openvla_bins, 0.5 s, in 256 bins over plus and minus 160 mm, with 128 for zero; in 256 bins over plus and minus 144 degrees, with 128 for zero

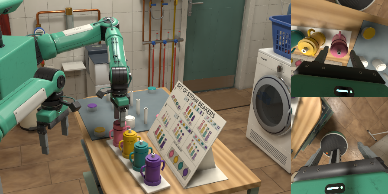R -287 139 1147, -2 91 41, -30 39 -87, 110. L -113 101 1568, -2 91 41, -38 -39 84, 68. Base. Camera 873, 2 -91 -41

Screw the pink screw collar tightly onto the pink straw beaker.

128 128 128 128 128 128 255 128 128 128 128 128 128 5 128 128 128
